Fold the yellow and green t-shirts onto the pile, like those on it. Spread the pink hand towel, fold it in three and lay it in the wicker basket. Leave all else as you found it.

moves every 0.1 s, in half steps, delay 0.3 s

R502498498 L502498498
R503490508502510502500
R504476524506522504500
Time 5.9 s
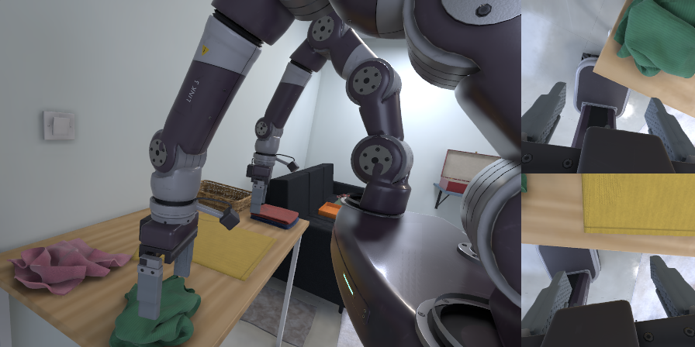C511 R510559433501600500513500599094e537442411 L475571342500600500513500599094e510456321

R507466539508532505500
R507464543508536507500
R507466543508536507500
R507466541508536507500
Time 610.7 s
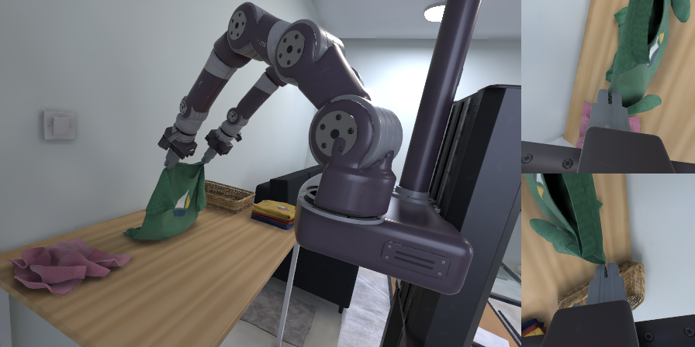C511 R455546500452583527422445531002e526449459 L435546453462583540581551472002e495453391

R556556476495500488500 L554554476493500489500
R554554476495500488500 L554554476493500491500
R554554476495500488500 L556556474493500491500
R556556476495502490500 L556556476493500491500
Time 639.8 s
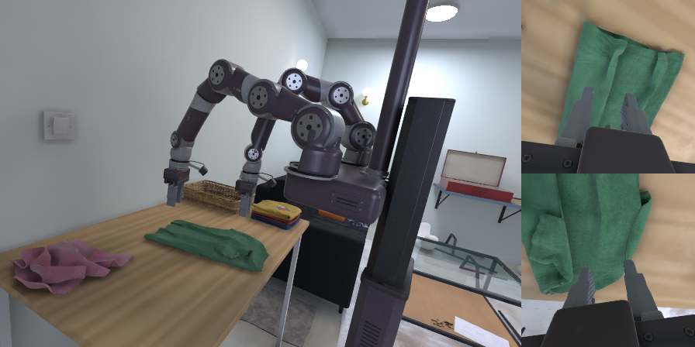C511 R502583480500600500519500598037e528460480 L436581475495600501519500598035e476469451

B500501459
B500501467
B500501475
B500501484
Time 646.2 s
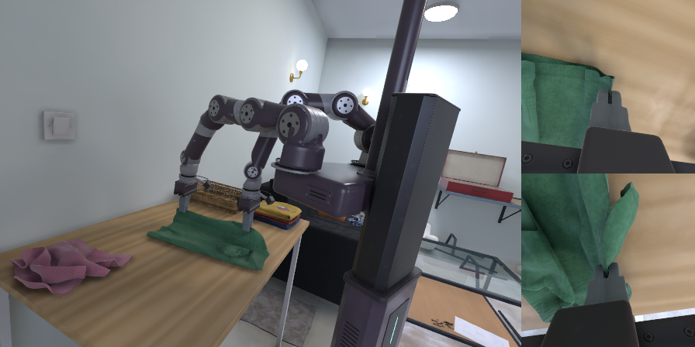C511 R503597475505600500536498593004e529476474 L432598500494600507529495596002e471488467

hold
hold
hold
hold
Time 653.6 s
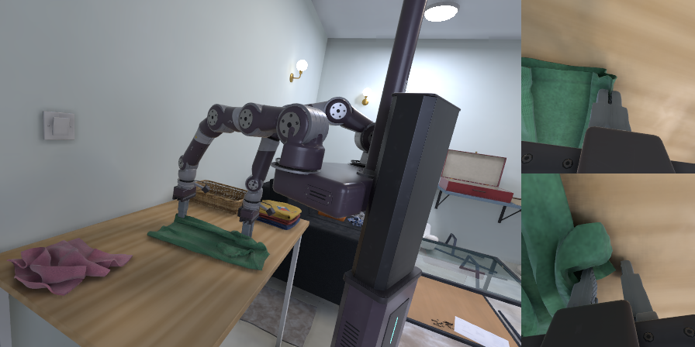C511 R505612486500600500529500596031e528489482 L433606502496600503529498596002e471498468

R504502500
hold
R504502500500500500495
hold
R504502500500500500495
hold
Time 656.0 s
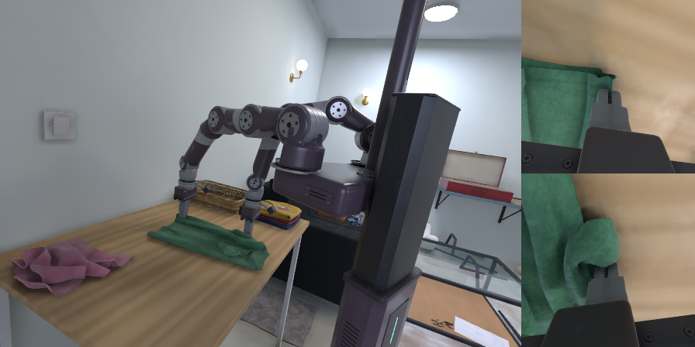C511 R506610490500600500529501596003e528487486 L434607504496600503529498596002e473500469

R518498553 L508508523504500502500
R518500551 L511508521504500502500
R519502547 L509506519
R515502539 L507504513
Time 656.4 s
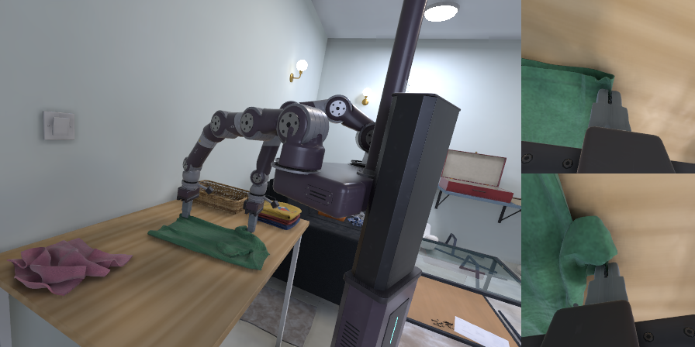C511 R509608501500600499529501596003e531485494 L435609509495600505529497596002e475503470

R510500525 L505500508
L504500502
R502498500502500500500
hold
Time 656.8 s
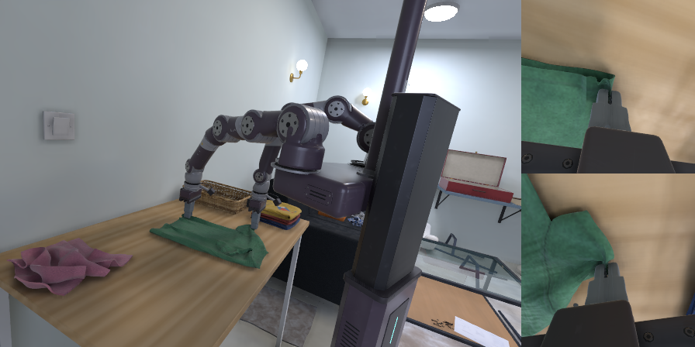C511 R512609509500600499529501596003e533485500 L436610513494600506529496596002e476506471

hold
R500478496502502498500 L502492498502502500500
R499456492502504496500 L502486498506506500500
R497446484504502496500 L502484496512506497500
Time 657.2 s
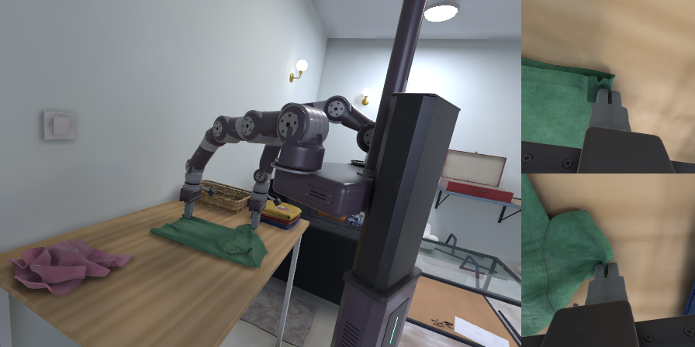C511 R512609509500600500529500596003e533485500 L436610513494600506529496596002e476506471

R496448476504500496500 L501484492514502495500
R490452467504500496500 L499486490517500493500
R489456461502500496500 L499488490517502493500
R487462455502500496500 L499488488517502493500
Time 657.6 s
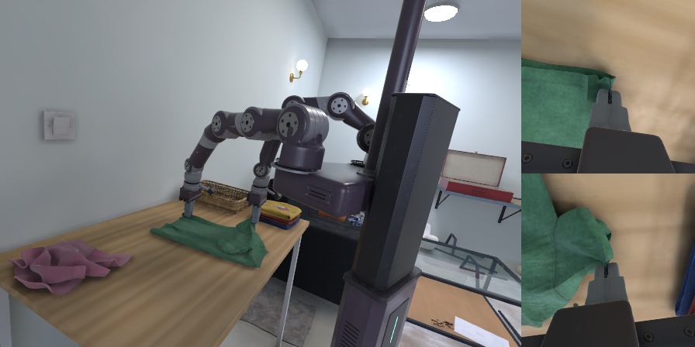C511 R511599506502600503531497595003e533477496 L436608512496599513532489594002e474501470

R488466449502500496500 L497488488517502493500
R486470445502500496500 L497490486519500493500
R482476441502500496500 L497492484519502493500
R483484437504500496500 L497492484517502493500
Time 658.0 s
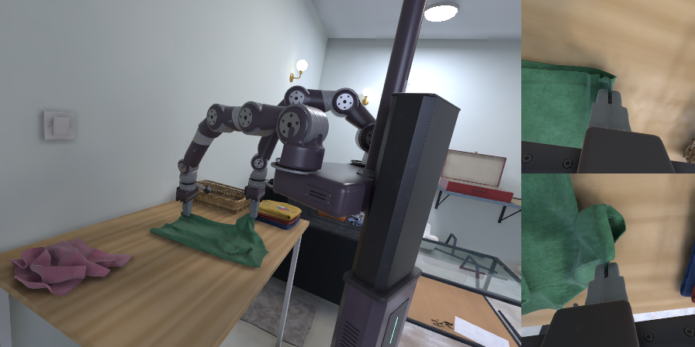C511 R508592499505600505530494595003e533471490 L435606510500597524532478592002e471498467

R483490435504500496500 L497494484517502493500
R483496435502500496500 L499496486517502493500
R481502436502500496500 L499498486516500495500
R483508437502500496500 L497500486516500495500
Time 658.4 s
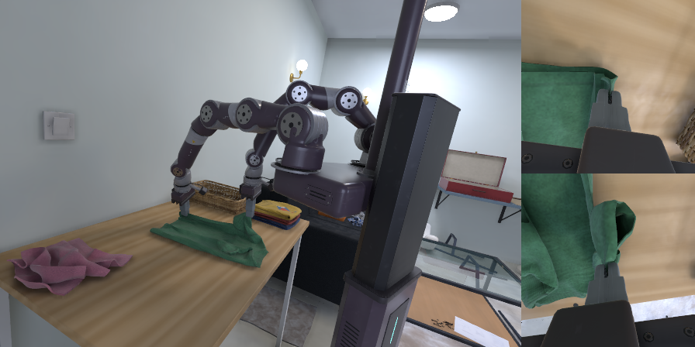C511 R504588484508599509530489595003e532469477 L434605507506593537531463588002e466496460

R484514439502500496500 L497500486519502493500
R486522443502500496500 L497502484519502493500
R484526447502500498500 L497502486517500493500
R487532453504500498500 L499504490517500493500
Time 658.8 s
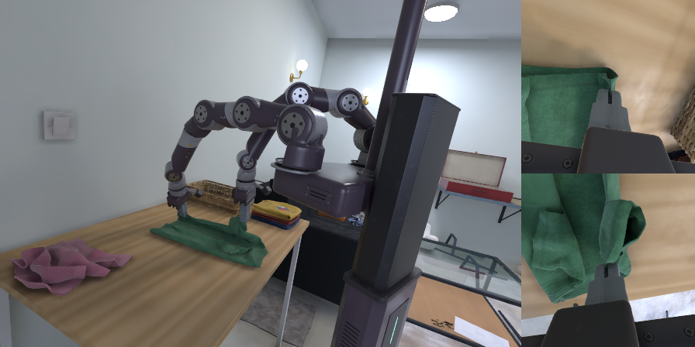C511 R500590471511599511530486594003e530473467 L433605504510587548530452582002e462498455

R489536459504500498500 L501504490517502493500
R492540467502498496500 L501506492518502495500
R494542473502498496500 L500508494519500493500
R497544482 L500508496517500493500
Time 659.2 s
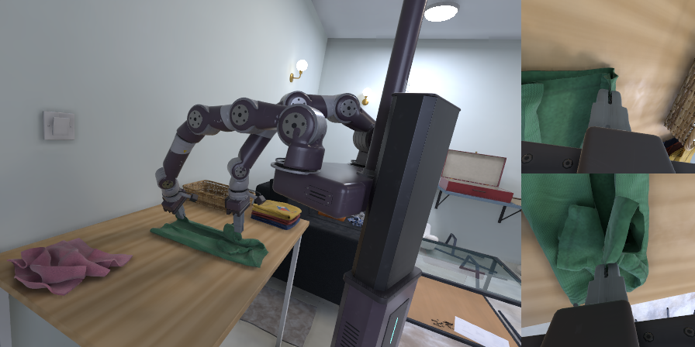C511 R496596461514598514530482594003e528483459 L433606501514580558528441575002e460502450

R497544488504500498500 L500506496516502495500
R500528494
L502500498504500498500
hold
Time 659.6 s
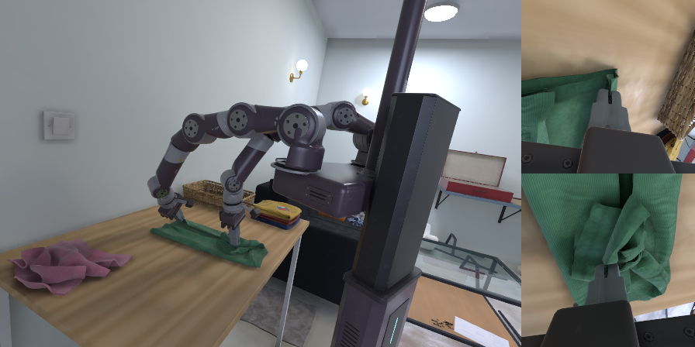C511 R495606457516597516528480594003e527494456 L432608500518572567526431567002e459510445

L504498500
hold
hold
hold
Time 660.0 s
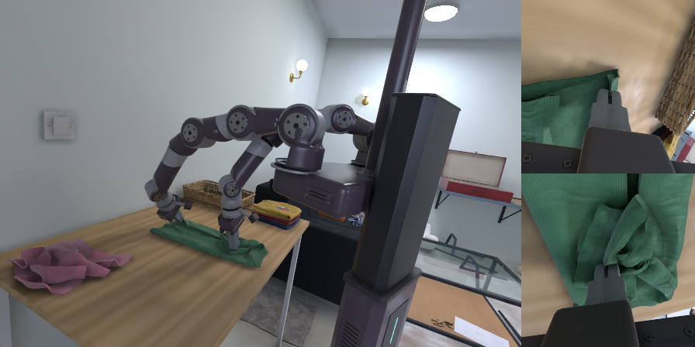C511 R495607457516597517528479594003e527496456 L432609500519571568525429566002e458511445

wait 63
R495496490 L502496494
R487494481 L499494488
R482494477 L497494484
R482496477 L497494484
R489498485 L499496490
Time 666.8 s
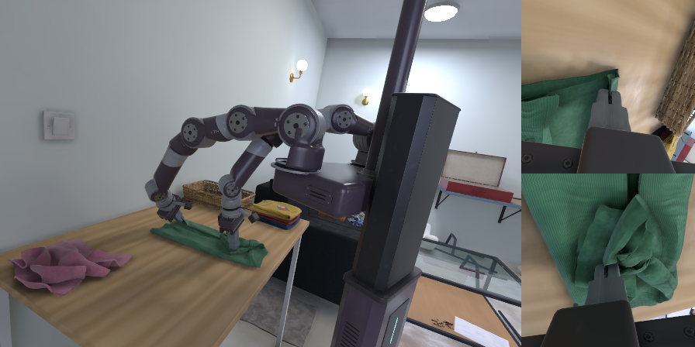C511 R494607456516597517528479594003e527496455 L432609500519571568525429566002e458511444

hold
hold
hold
hold
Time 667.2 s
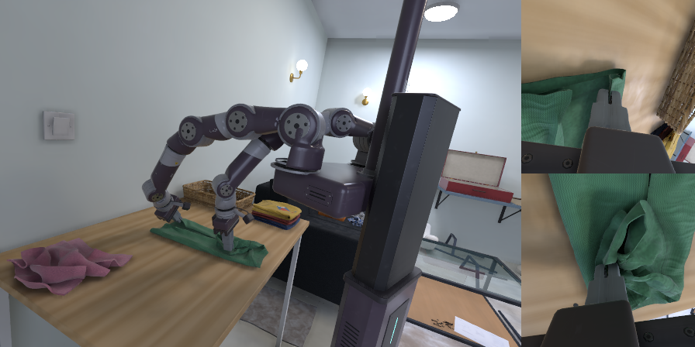C511 R490606452517597517528479594003e527499453 L431608497519571568525429566002e457510443

hold
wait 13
R502496498500500500527 L502492498500500500528
R502494496 L502488496
R500490494 L501486490
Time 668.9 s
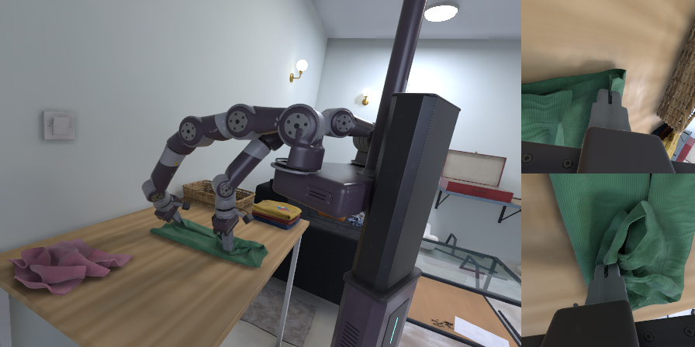C511 R490606452516597517528479594003e527499453 L431608497519571568525429566002e457510443

R501488492 L499488484
R501478492 L494484475
R500466494498500502500 L492478469498500502500
R506446504493500508500 L493466463488498505500
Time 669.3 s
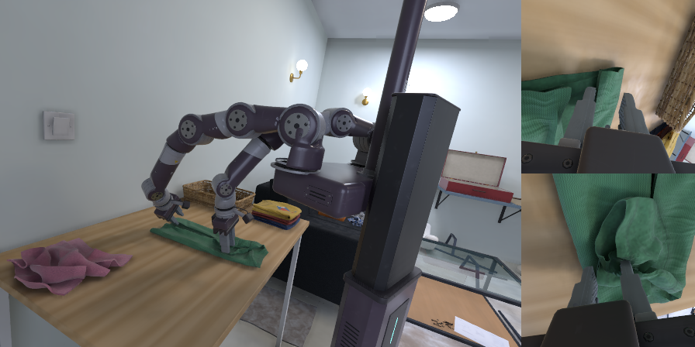C511 R490605451516597517528479594030e527498453 L431606496519571568525429566030e457508442

R515432521489502511500 L493452463475498508500
R525428546485502515500 L497440460467498512500
R533436565485502515500 L501436456465500512500
R531454566489500511500 L505444454469500510500
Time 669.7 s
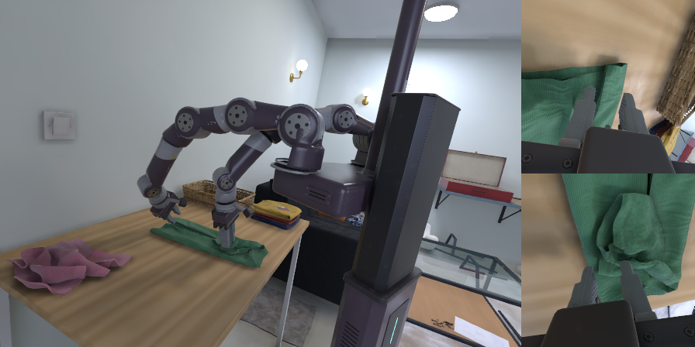C511 R490597451513598514529483594030e528485455 L429601489516575565526434570030e455497440

R524470558491500507500 L507454456475500508500
R516480551493500508500 L509462459479498507500
R516480555494500506500 L509462457479498507500
R521478574496500504500 L512452445473500508500
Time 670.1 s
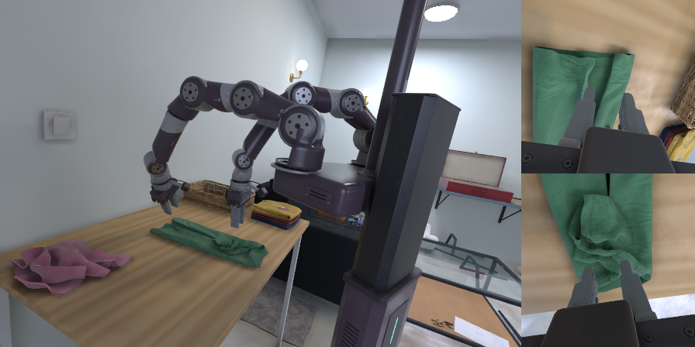C511 R496586463504600504531495595030e532469466 L429590480510588547530453583030e458478440

R522478588 L513446435467500510500
R515484563 L509462455477498508500
L505484482490498503500
R502498502
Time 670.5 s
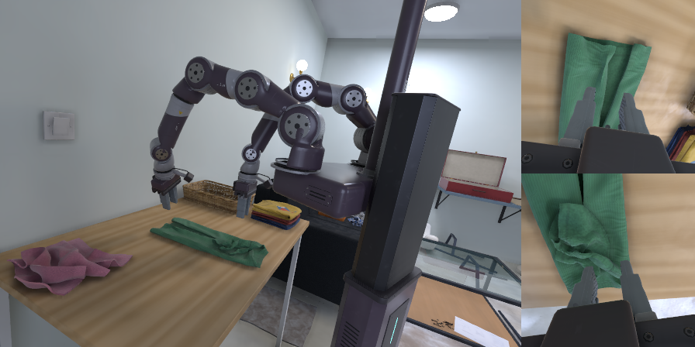C511 R499582476500600499531501595030e535463477 L430581470505595532531468590030e462464439

hold
hold
hold
L506496500
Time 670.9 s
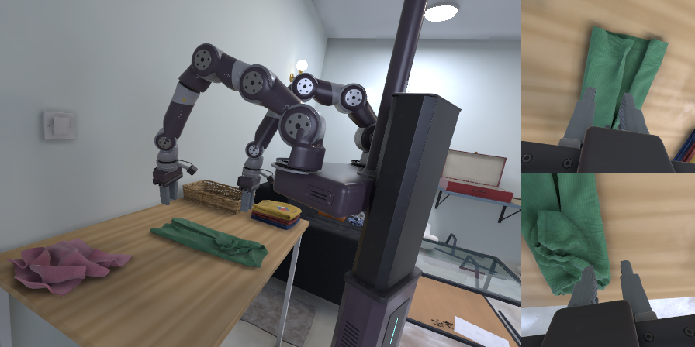C511 R500580482500600499531501595030e535462479 L431578466502597525531476592030e463462439

R504498502 L506498500
hold
hold
hold
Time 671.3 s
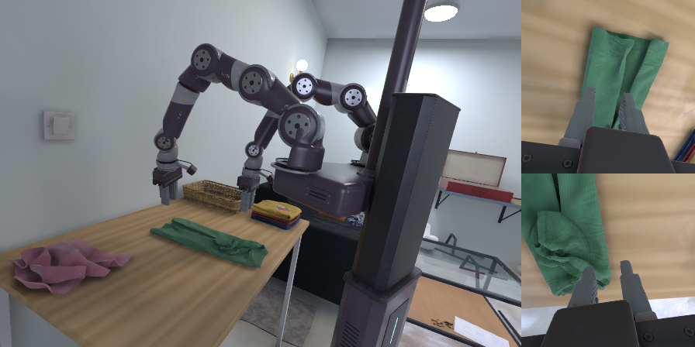C511 R500580482500600500531500595030e535462479 L431578466502597525531476592030e463461439

B500500503
B501501513
B503503529
L502498498 B505505544
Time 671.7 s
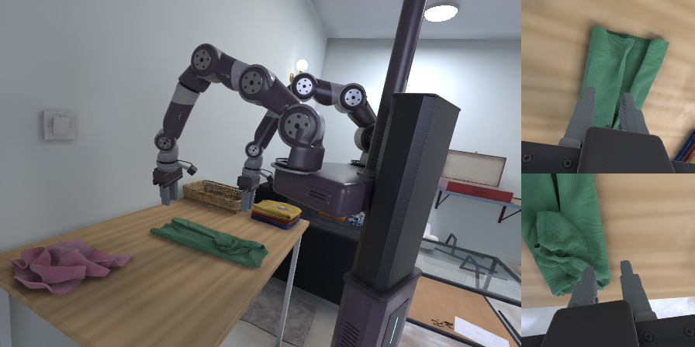C511 R500580482500600500531500595030e535462479 L431578465502597525531476592030e463462439

B506506557
B506507566
B507508573
B507508575
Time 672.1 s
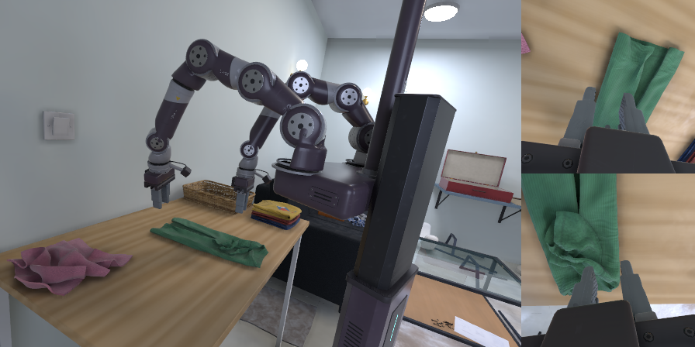C511 R492580473500600500520500598030e527462474 L426578449500597525520476595030e461462426

B507508574
B506507570
B506506562
B505505551
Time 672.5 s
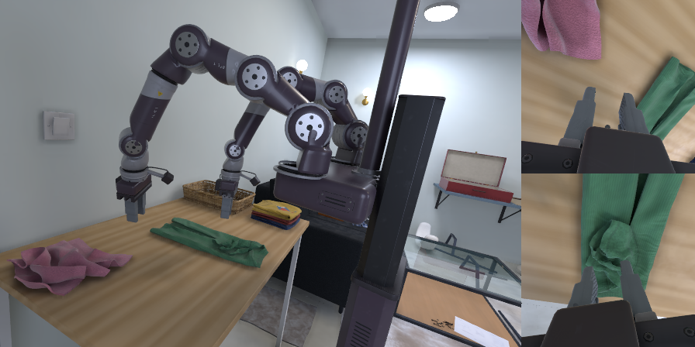C511 R481580454500600500498500600030e515462463 L421578416494597524499476597030e460462402

B504504538
B502503523
hold
hold
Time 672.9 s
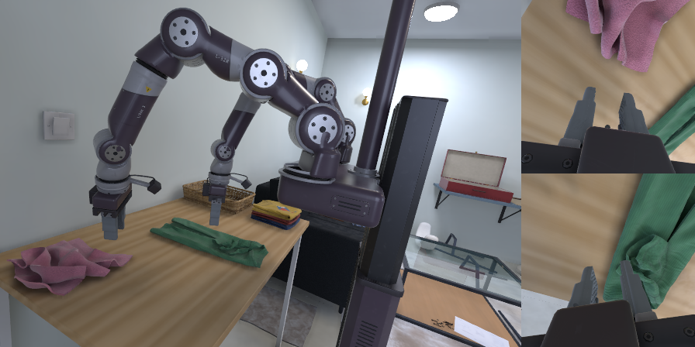C511 R476580440500600500483500599030e508462453 L423578393491597523484476596030e463461384

hold
hold
hold
hold
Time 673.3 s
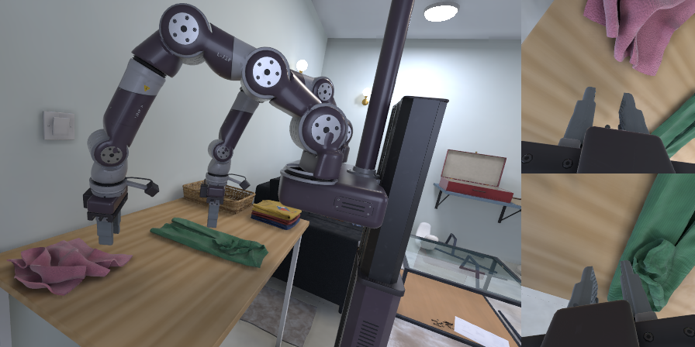C511 R476580438500600500481500598030e508462452 L423578391490597523483476596030e464461383

R502502500 L502500500
R504512502e500516500 L504512502e500516500
R504530502e500532500 L504530502e500534500
R502544502e500546500 L504544502e500546500
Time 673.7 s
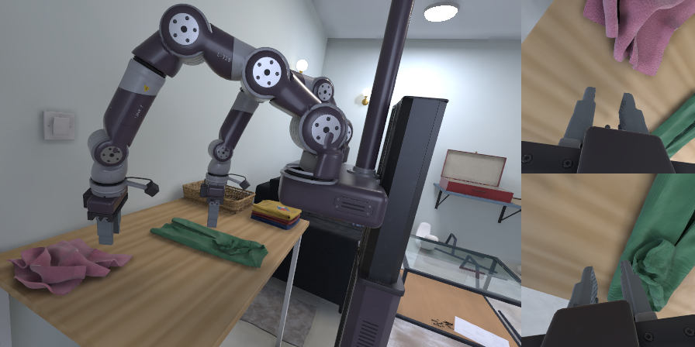C511 R476581438500600500482500598030e508463452 L423578391490597523483476596030e464462383

R500546500e498548500 L500544500e498548500
R502542500e500544500 L502540500e500544500
R504528500e502532500 L504528500e502534500
R504512502 L504512502
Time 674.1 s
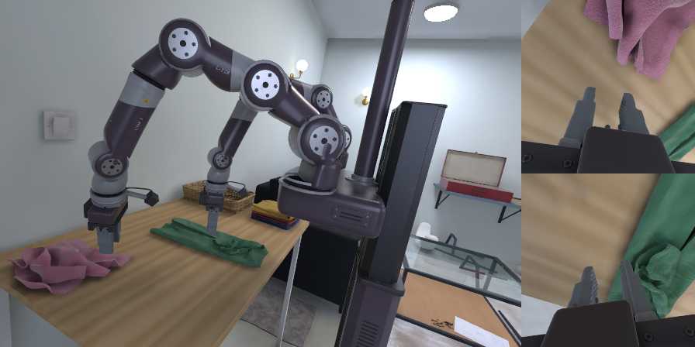C511 R476589438500600500482500598030e507471452 L423587391490597523483476596030e464470383

hold
hold
R502500500
hold
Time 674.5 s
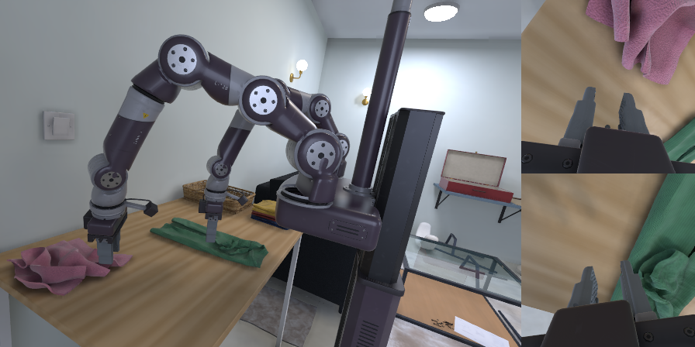C511 R476593438500600500482500598030e508475452 L423590391490597523483476596030e464474383

R500498506500498500511 L504498506500504500510
R494494526500494500500 L506496527496516502500
R487490545500488502500 L508494551492528503500
R484490555500484502500 L510492563490534505500
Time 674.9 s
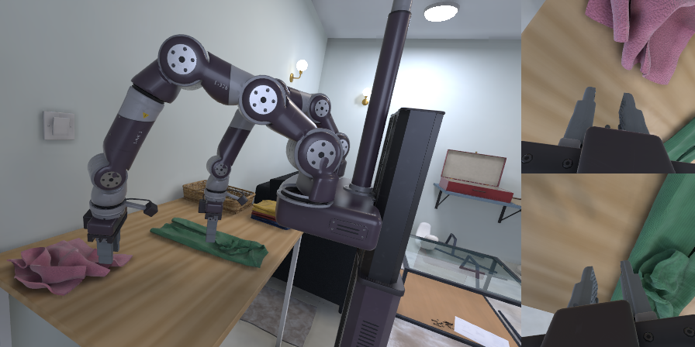C511 R476593439500600500481500598041e508475452 L423590391491597523484476596032e464474383

R482490555502484502500 L509494565492534503500
R482490553502484502500 L508494561492534503500
R482490553502484502500 L508494559492534503500
R482490555502484502500 L510492561492534503500
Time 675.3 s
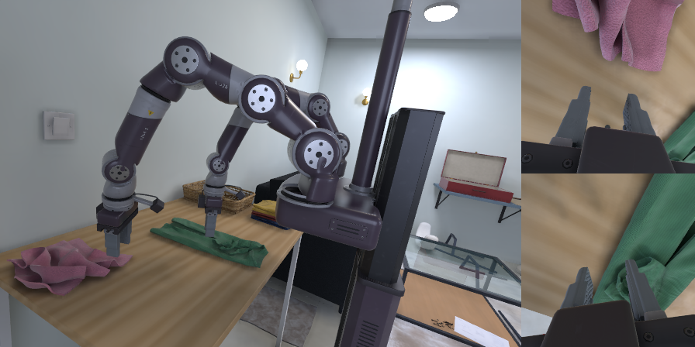C511 R472591449500600500471500596041e506473459 L424590403493598519506482598040e464473392

R482490555502484502500 L510494563492534503500
R482490555500484502500 L508494563492536505500
R482488555500486502500 L508494561492536505500
R482488555502486502500 L510492561492534503500
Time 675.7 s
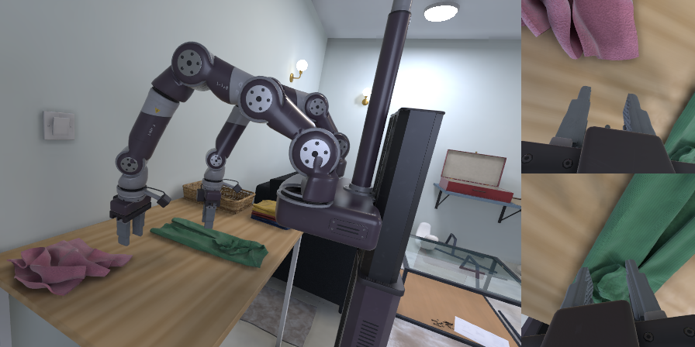C511 R468589460498600500460499592041e504472466 L425589415495599514530488595040e465472402

R482490553502484502500 L510492561492534503500
R482490553502484502500 L508494561492534503500
R484490555502484502500 L508494563492534503500
R484490555502484500500 L508494561492534503500
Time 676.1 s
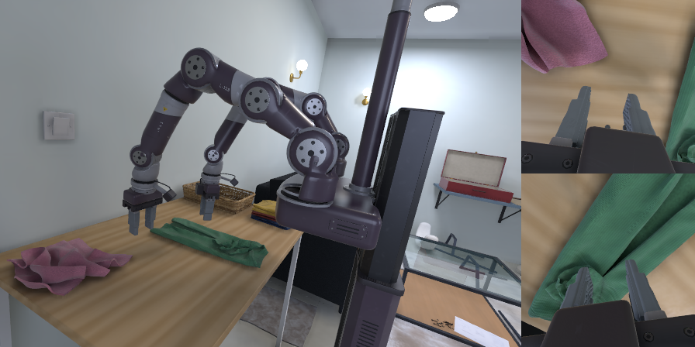C511 R464587471497600500450499587041e503471474 L426588428495599509553495584040e467472412

R480492551502484500500 L506494559492534505500
R473502540500484502500 L500504550496536504500
R470512528500482504500 L495510544500538502500
R466516522500482504500 L491514539502538502500
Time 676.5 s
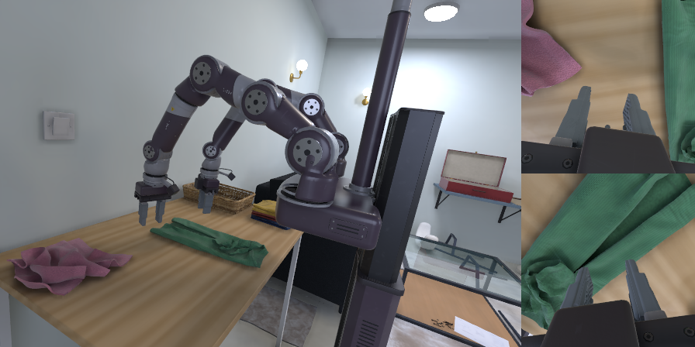C511 R459586482497600500440498580041e502472480 L427587440494600504573502569040e470473421

R464516521500482504500 L491514539502538502500
R466516522500480504500 L491514537502538502500
R466516524500480504500 L491514539502538502500
R466516524500482504500 L493516538502536502500
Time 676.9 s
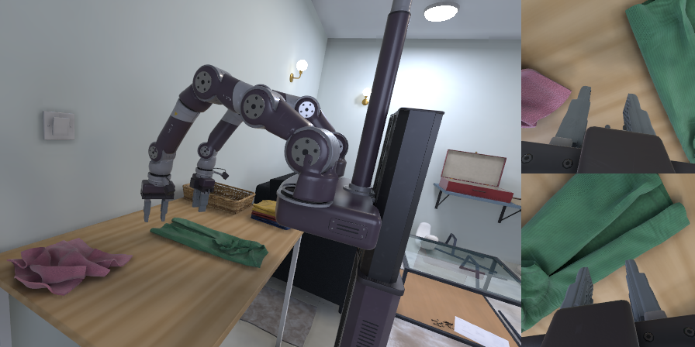C511 R452589487495600499430498572041e499477484 L425590449494600505589503546040e469479426

R466516522500482504500 L491516537502536502500
R464514521500480506500 L491514539504538502500
R466516522500480504500 L491514539504538502500
R466516524500480504500 L493514538502538502500
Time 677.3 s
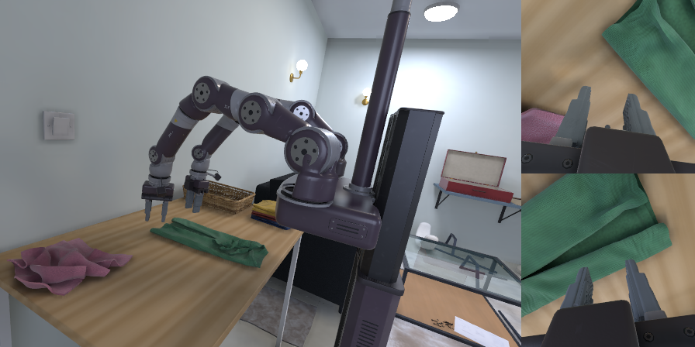C511 R446592492494600497422497563041e497483487 L423593456494600507597504524040e469483429

R466516522500482504500 L493514538502538502500
R466514522500482504500 L491514537502538504500
R466516522500482504500 L491514537502536504500
R466516522498480504500 L493514538502536502500
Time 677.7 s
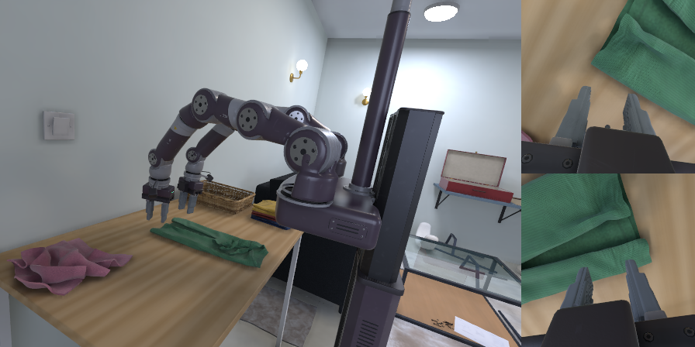C511 R437597497492600495413495549041e493493491 L421597465496599510600505493040e468493433

R468514520498482504500 L494512534502534502500
R481508513500490504500 L497508520502522502500
hold
L502496500
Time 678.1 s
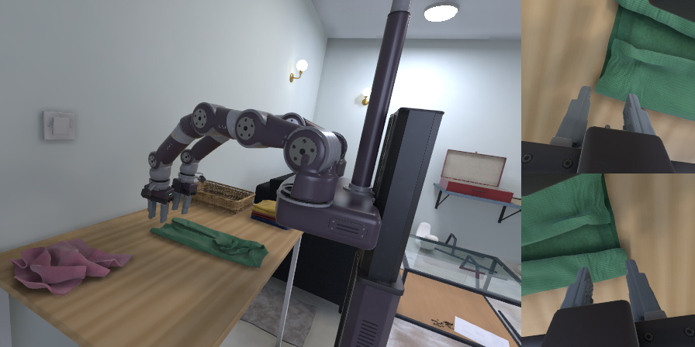C511 R430600502491599493407494537041e491503494 L419600473498599512594506467040e468502436

hold
hold
hold
R500498498 L500498496
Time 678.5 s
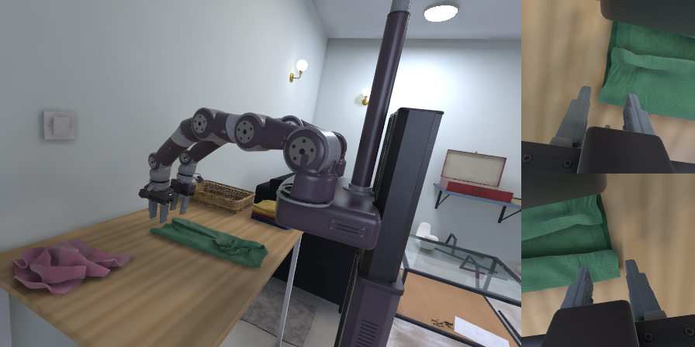C511 R429601502490599493407493536041e491504494 L418600474497599513593507464040e468503436

R500498496 L498498494
hold
hold
hold
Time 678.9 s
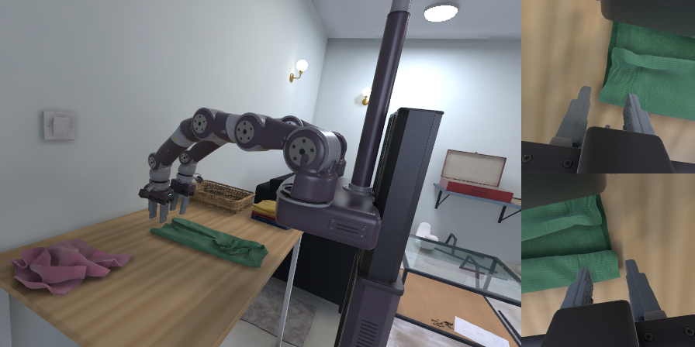C511 R429601502490599493407493536041e491504494 L418601474497599513593507464040e468503436

R500520500500500498500 L504522502498500498500
R496542502502500496500 L504544502496500498500
R498550502 L504550500
R500538500 L502538500498500500500
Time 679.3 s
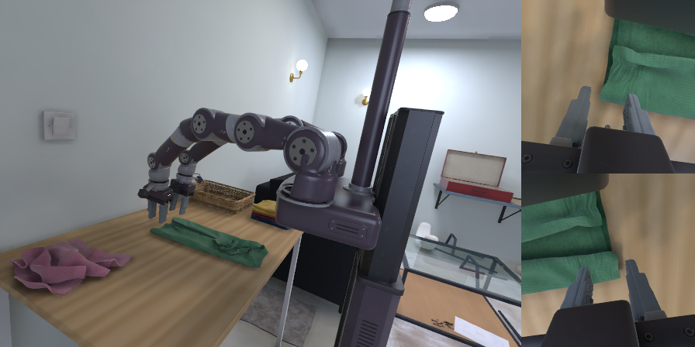C511 R428602502490599493407493536041e491506494 L418602474498599512593507464040e468505436

R502524498500500500500 L502526498
R504516498 L502516498
R504510500 L502508498
R502506500 L502506498
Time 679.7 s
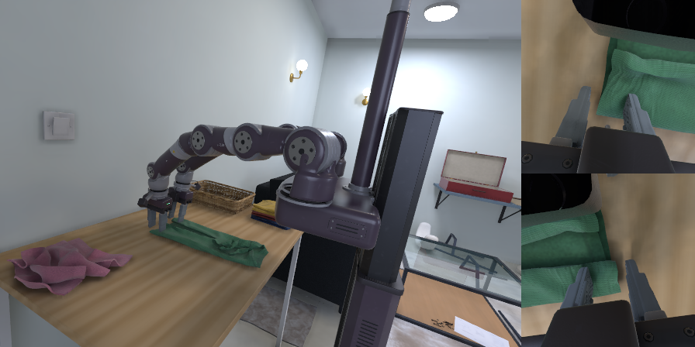C511 R428611502492600494407495536041e491517494 L418611474499599510593505464040e469517436

L502506498
hold
hold
R504506498500500500495 L502504498500500502495
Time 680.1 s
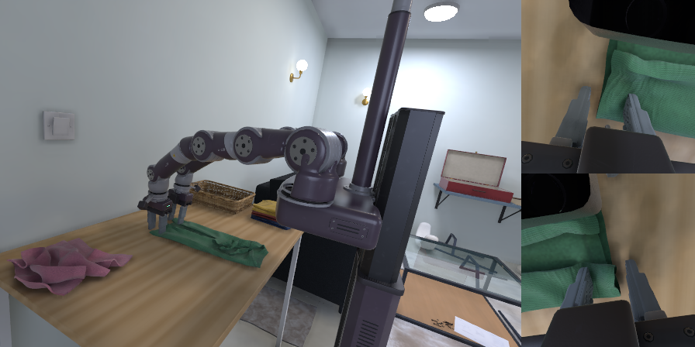C511 R428612502492600494407495536041e491520494 L418612474499599510593505464040e469519436

hold
R502504500500500502495 L502504498500500500495
hold
R502504500500500500495 L502504500502500500495
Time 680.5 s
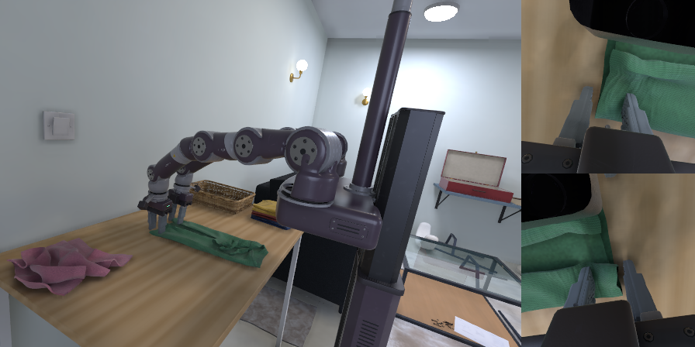C511 R428612502493600494407495536036e491520494 L418612474498599510593505464036e469519436

hold
R502504498500500502495 L502504498500500502495
hold
R502504500500500500495 L502504498500500500495
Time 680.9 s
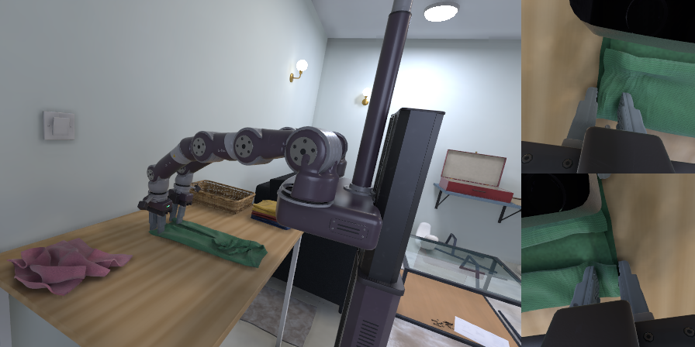C511 R428612502493600494407496536026e491520494 L418612474499599510593505464026e469519436

hold
R502504500500500500495 L500504498502500500495
hold
R502504498500498502497 L502504500500500502496
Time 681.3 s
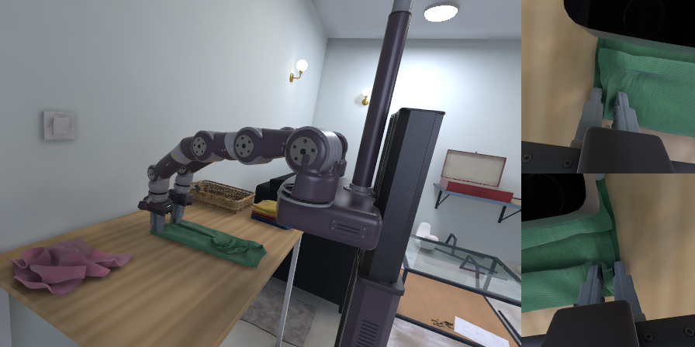C511 R428612502493600494407495536017e491520494 L418612474499599510593504464017e469519436

hold
R502504500500500500497 L502504500500500500497
hold
R504504498500500500497
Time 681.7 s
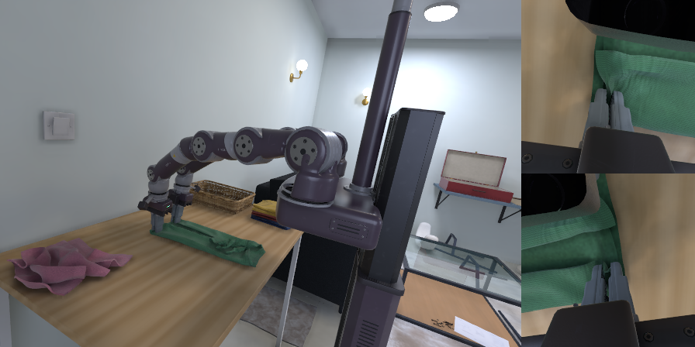C511 R428612502492599494407495536008e491520494 L418612474498599510593505464007e469519436

R504504498
hold
R502504500500500500504
hold
